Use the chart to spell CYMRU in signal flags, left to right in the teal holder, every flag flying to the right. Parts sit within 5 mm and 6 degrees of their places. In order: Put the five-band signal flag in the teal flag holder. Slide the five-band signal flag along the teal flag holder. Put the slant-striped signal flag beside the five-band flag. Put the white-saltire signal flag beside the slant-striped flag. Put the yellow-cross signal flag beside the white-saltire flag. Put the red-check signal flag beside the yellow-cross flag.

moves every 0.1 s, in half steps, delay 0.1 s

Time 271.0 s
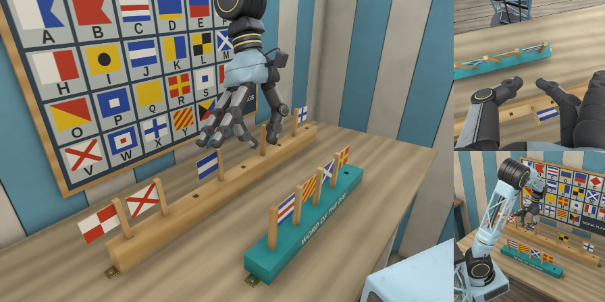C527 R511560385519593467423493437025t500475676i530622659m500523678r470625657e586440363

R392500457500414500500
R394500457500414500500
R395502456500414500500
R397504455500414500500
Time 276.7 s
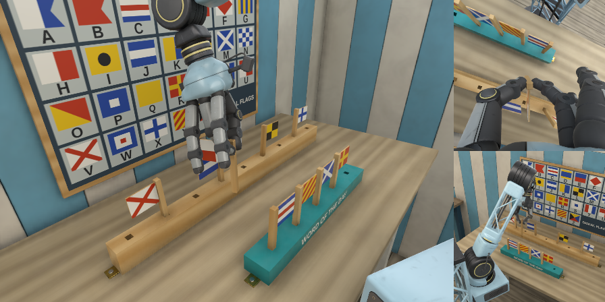C527 R505562387528593474447493416006t500483675i530599675m500513678r470595676e582444369

R587502575500568500500
R587502575502568499500
R588502572502568499500
R588502570502568499500
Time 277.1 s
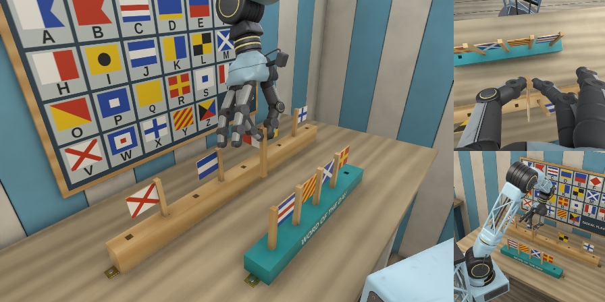C527 R524563403511593464412493454006t500483675i530598675m500513678r470595676e595440366

R590502570502568499500
R590504570502568499500
R591506567502568499500
R590506564502566499500
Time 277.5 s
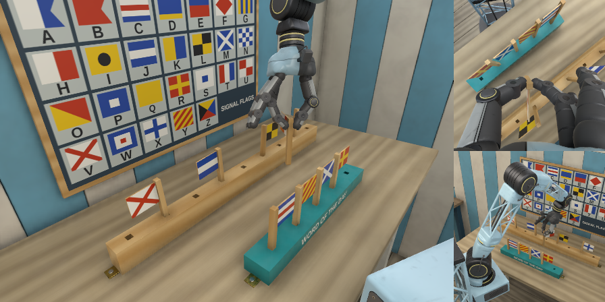C527 R543564419492593464400493505006t500483675i530598675m500513678r470595676e604438363

R591506561502562499500
R592508559502558499500
R589510549502550499500
R583512534502544499500
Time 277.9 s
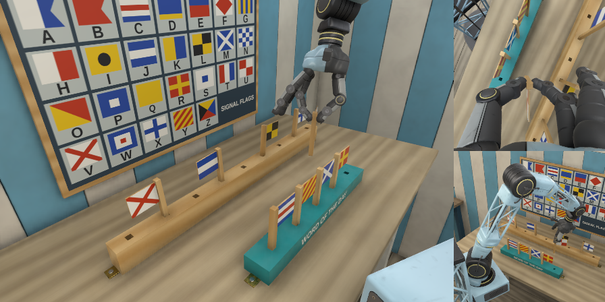C527 R563566431478593472412493547006t500483675i530598675m500513678r470595676e612437360

R568516516502536499500
R558520496502530499500
R551524477501524497500
R548526468501518497500
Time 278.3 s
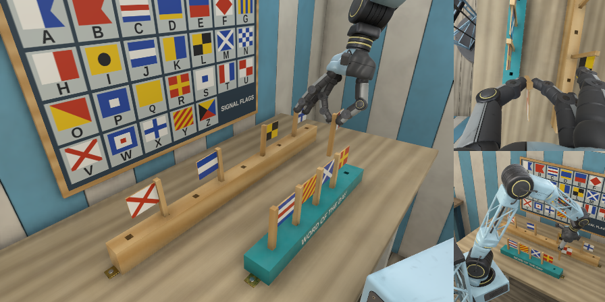C527 R576570431472594479426493567006t500483675i530598675m500513678r470595676e615435356

R537522471500510500500
R525516479500504500500
R513510489
R506504494
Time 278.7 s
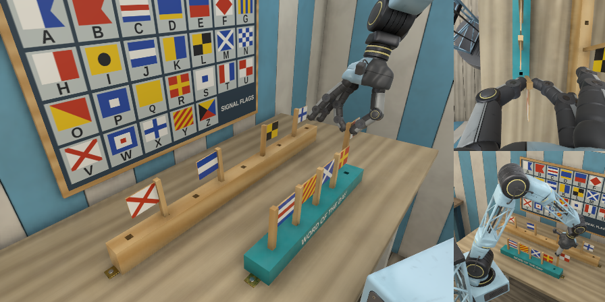C527 R582574427471594481429493570006t500483675i530598675m500513678r470595676e617434353

hold
hold
hold
hold
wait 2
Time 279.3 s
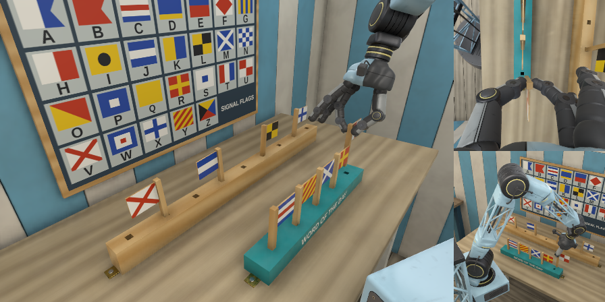C527 R583574426471594480429493570006t500483675i530598675m500513678r470595676e617434353

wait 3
R501502491
R503506482
R502508480
R503508482
R503510489
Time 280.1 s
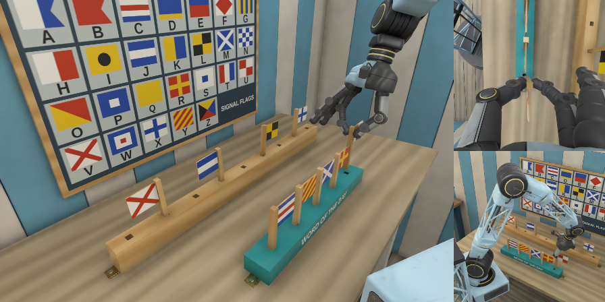C527 R583575423471594481429493570006t500483675i530598675m500513678r470595676e616433351

R501512496
R499514498
R500514500
R500514500
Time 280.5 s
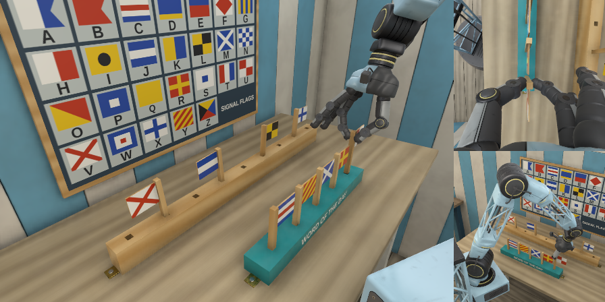C527 R583578422471594480429493570006t500483675i530598675m500513678r470595676e617434353

R500514500
hold
R499502498
hold
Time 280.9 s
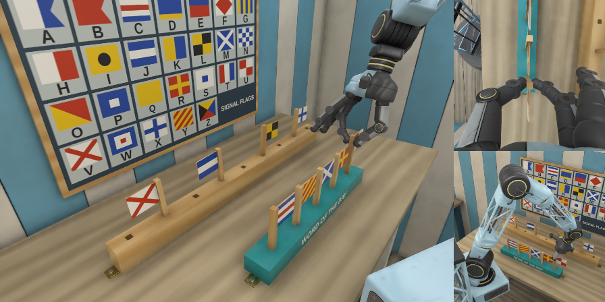C527 R583580422471594480429493570006t500483675i530598675m500513678r470595676e617434354

hold
R501510502
R500518500t500510496m500483493e513508515
R500522500t500504499m500494498e513508515
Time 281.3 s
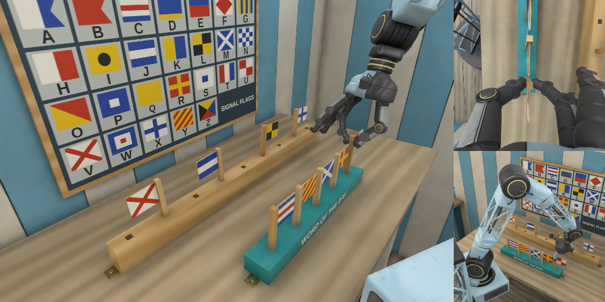C527 R583582422471594480429493570006t500483675i530598675m500513678r470595676e618435356

R502520499t500499500m500501500
R500514500
R500508500t500499500
R500504500t500499500m500500499
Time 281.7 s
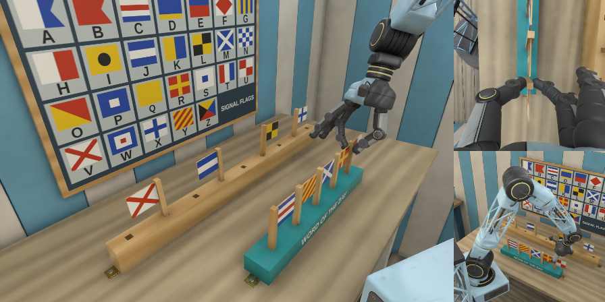C527 R583586422471594480429493570010t500482676i530598675m500515678r470595676e619436358

Rt500497500m500502500
Rt500492500i500509495m500508500r500510495
Rt500492500i500515491m500509500r500519489
Rt500495500i500519488m500506500r500520488
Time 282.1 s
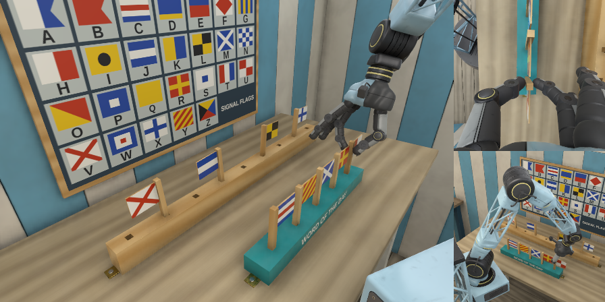C527 R583586422471594480429493570019t500477676i530603673m500519678r470600674e619436358

Rt500499500i500516488m500502500r500518488
R500498500t500499500i500511491m500501500r500511492
R500488500t500496500i500505496m500505500r500508494
R501476502t500492500i500505496m500508500
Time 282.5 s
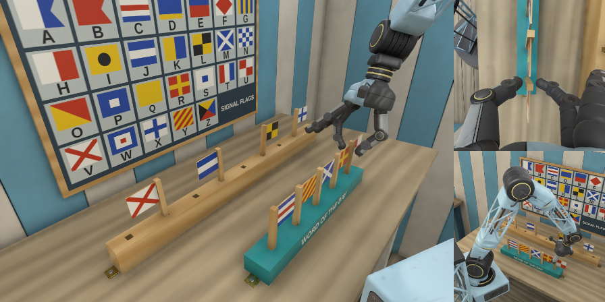C527 R583586422471594480429493570026t500474676i530619662m500524678r470621660e619436357

R503458503t500489500i500505496m500510500
R504442507t500488500m500511500r500501499
R509426514t500489500m500510500r500501499
R515416527
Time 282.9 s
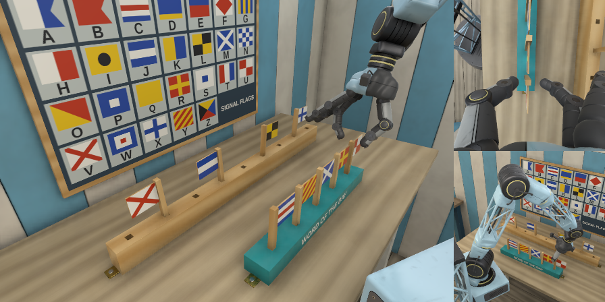C527 R584575423471594481429493570049t500463676i530624658m500535678r470624658e617433350

R520418538i500501499
R520428544
R518446543
R516462537
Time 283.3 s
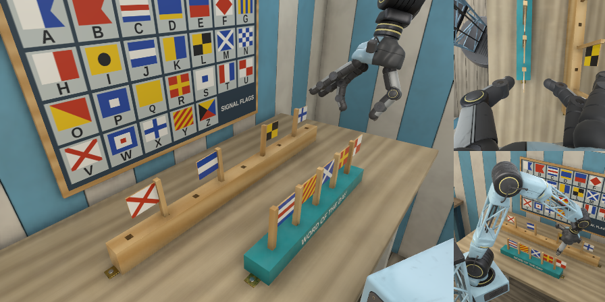C527 R588558431471594481429493570059t500458676i530625657m500540678r470624657e617432347

R510476526
R506488517
R502494508
hold
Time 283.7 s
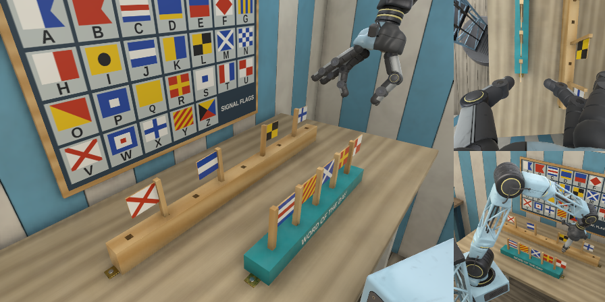C527 R590554436471594480429493570059t500457676i530625657m500540678r470625657e618433349

hold
hold
hold
hold
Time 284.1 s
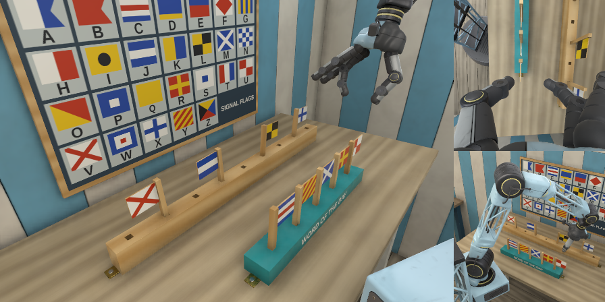C527 R590553436471594480429493570059t500457676i530625657m500540678r470625657e618432349

hold
hold
hold
hold
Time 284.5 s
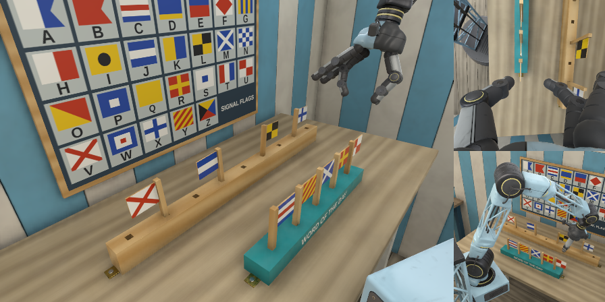C527 R590553436471594480429493570059t500457676i530625657m500540678r470625657e618432349

done
